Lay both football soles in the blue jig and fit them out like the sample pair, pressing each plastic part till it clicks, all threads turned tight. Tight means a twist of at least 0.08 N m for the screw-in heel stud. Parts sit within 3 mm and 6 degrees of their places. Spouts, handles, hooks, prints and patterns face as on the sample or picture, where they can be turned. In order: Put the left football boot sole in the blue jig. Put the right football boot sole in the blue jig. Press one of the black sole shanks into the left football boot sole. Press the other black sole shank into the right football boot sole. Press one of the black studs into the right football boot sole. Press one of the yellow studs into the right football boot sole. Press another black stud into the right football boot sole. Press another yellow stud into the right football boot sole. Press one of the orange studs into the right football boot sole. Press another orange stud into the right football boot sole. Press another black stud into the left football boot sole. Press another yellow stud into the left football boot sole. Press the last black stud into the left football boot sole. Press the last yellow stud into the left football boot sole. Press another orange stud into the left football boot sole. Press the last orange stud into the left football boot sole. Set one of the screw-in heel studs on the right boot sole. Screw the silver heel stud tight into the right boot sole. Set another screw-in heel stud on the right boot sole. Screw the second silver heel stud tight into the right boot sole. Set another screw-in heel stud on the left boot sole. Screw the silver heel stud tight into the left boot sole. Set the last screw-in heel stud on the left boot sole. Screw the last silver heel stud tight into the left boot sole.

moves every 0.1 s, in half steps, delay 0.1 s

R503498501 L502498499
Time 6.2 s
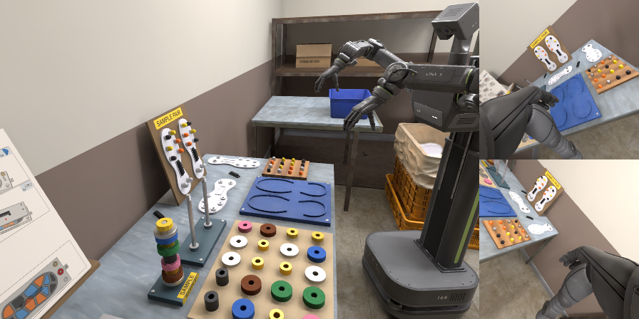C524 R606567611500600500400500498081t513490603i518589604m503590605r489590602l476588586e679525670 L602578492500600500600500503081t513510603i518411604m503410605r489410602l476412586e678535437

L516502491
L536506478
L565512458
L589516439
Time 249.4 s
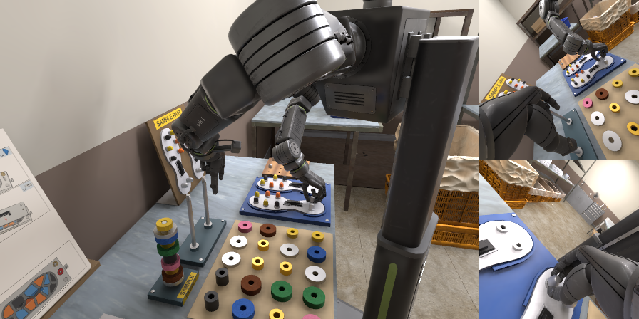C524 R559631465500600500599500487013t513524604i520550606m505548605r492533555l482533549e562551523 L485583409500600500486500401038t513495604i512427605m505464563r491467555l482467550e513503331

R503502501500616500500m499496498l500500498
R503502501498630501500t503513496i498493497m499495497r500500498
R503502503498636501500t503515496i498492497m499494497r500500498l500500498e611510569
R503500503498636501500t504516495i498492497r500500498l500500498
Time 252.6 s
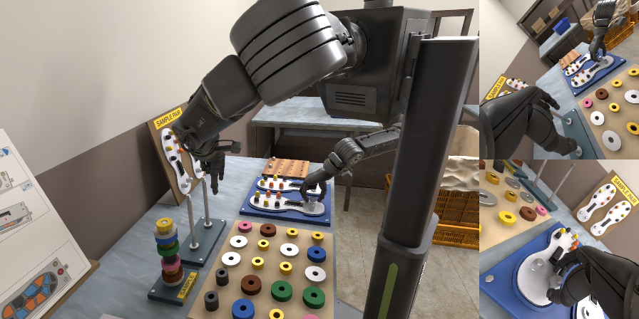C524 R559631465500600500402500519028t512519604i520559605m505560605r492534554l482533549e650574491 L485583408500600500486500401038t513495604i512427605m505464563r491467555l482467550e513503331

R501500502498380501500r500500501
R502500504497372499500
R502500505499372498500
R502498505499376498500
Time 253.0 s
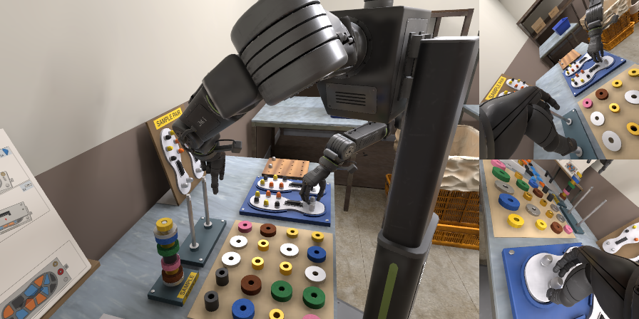C524 R559631464499600500408500461027t512519604i520559605m505559605r492534555l482533550e641572515 L485583409500600500486500401038t513495604i512427605m505464563r491467555l482467550e513503331

R502498505499380498500
R504498505497384499500
R504500505499388498500
R502500504499390498500
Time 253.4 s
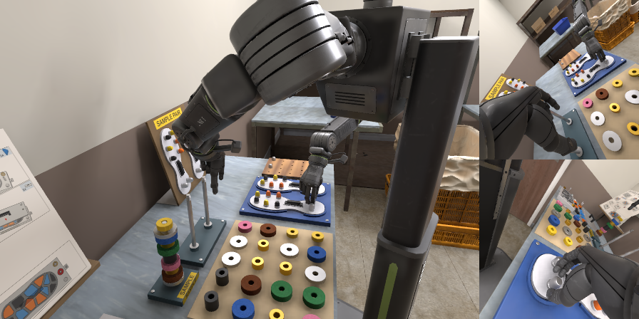C524 R559631465499600501452500412027t512519604i520559605m505559605r492534555l482533550e620565534 L485583409500600500486500401038t513495604i512427605m505464563r491467555l482467550e513503331

R503500501499390498500
R504500498499386498500m501503501
R503498497500378500500m501505502
R501498497500370500500e362480469
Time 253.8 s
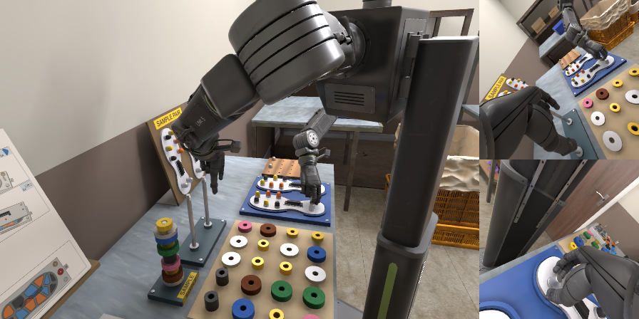C524 R559632465499600500503500400025t512519604i520559605m505556604r492534555l482533550e599559539 L484583409500600500486500401038t513495604i512427605m505464563r491467555l482467550e513503331

R502498499500364500500m500501500
R500498500502362499500t501502500i500497500m500496500e362476440
R500498500502362499500t501505500i500495500m500494500e359464428
R500498500502368499500i500495500e365456422
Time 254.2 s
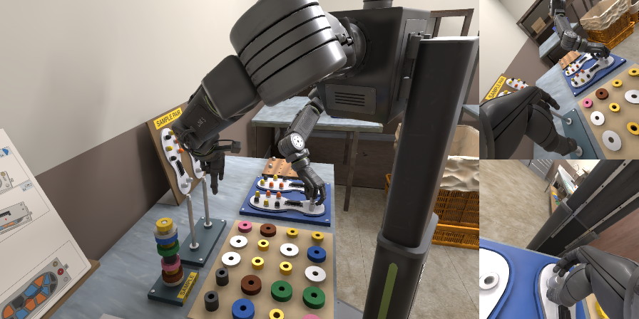C524 R559632465499600499574500433027t512520604i520558605m506559605r492534555l482533550e578556533 L484583409500600500486500401038t513495604i512427605m505464563r491467555l482467550e513503331

R501498502502404499500t500504500i500495500m500494500
R501498502502444499500t500503500i500495500m500494499
Rt500498500i500495500m500494499
Ri499499500m500494500
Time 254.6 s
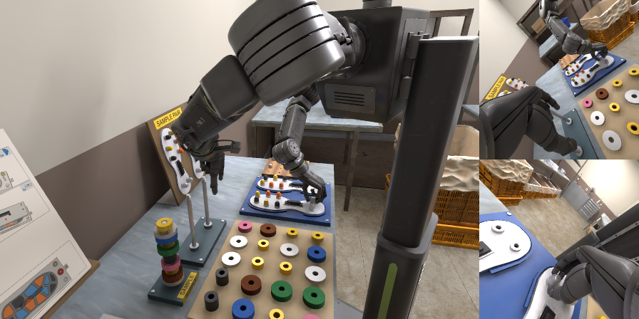C524 R559631465500600499599500484015t513524604i520553606m506552606r492534555l482533550e562551524 L484583408500600500486500401038t513495604i512427605m505464563r491467555l482467550e513503331

Rt500504499i499498499m500499499
Rt500512497i499497498m499499498r500500499l500500499
Rt501513497i499495498m499497497r500500497l500500498
R502500499500522500500t501510498i499494498m499495498
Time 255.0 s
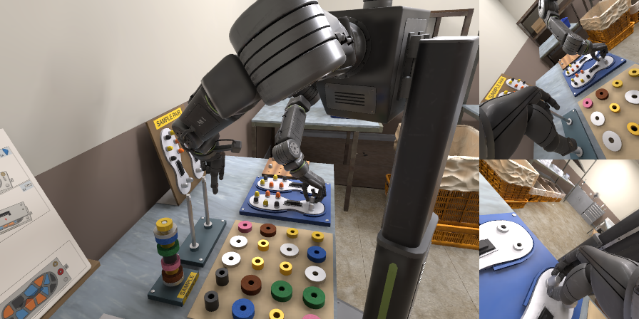C524 R559631465500600499599500488015t513523604i520551605m506549605r492534555l482533550e561551523 L485583409500600500486500401038t513495604i512427605m505464563r491467555l482467550e513503331

R504500498500564500500l501500498e537504539
R504502500500602500500i499493498r500500498l501500498
R504502500500624500500r500500498
R503502501498634501500t501511497i499493498r500500498l500500498
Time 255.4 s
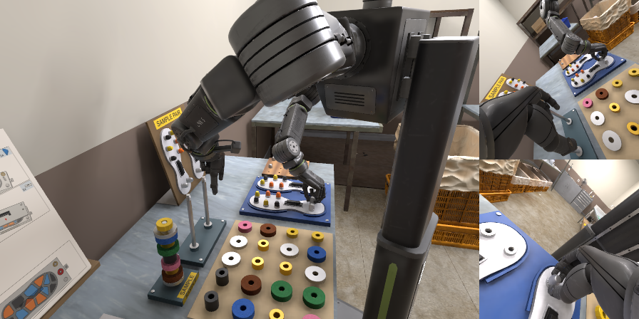C524 R559632465500600500593500462012t512525604i520551605m505548604r492534552l483533547e565551528 L485583408500600500486500401038t513495604i512427605m505464563r491467555l482467550e513503331

R503502501498636501500t502513496r500500498l500500498e614510566
R503500501497634499500t502514495m500496498r500500498
R503500501497630499500t503514496i498493498r500500498l500501498
R503500501497622499500
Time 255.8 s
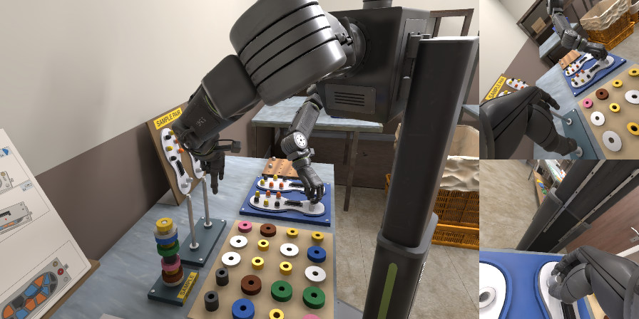C524 R559632465499600501544501410011t511525604i520550605m505548604r492534550l482533545e582553539 L485583409500600500486500401038t513495604i512427605m505464563r491467555l482467550e513503331

R504500500498614501500r500501499
R504500500498610501500
R504500500498608501500
R504500498498612501500t504514496i499492497r499501499l500501499
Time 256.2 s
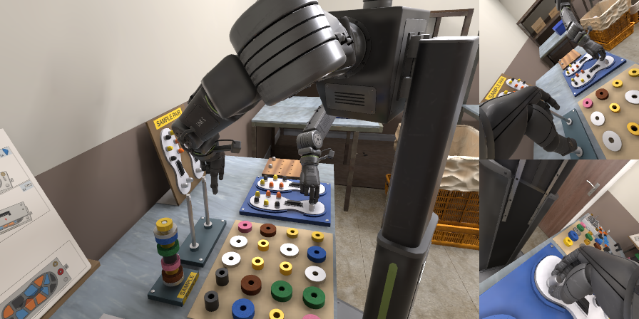C524 R559632465500600501488501401012t511525604i519550605m504548604r492534548l482534543e602557541 L485583409500600500486500401038t513495604i512427605m505464563r491467555l482467550e513503331

R504500498499616503500
R504500500499622503500
R506500499501628502500
R507500501501618502500t506515496i499494498r500501499
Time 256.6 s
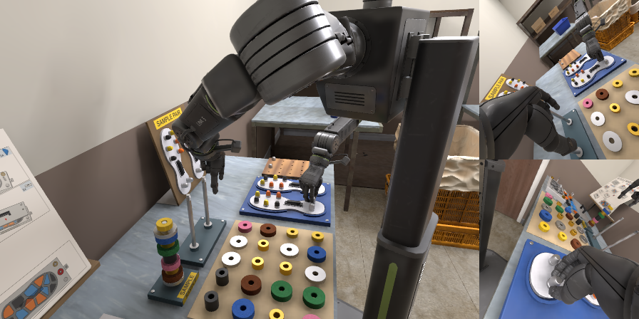C524 R559632465501600499433500426012t510524604i519549605m504548604r491535547l482535543e625566532 L485583409500600500486500401038t513495604i512427605m505464563r491467555l482467550e513503331

R507500501503594501500
R506500499503572501500
R504500498503556501500
R504500498501550502500t506513496i498491497
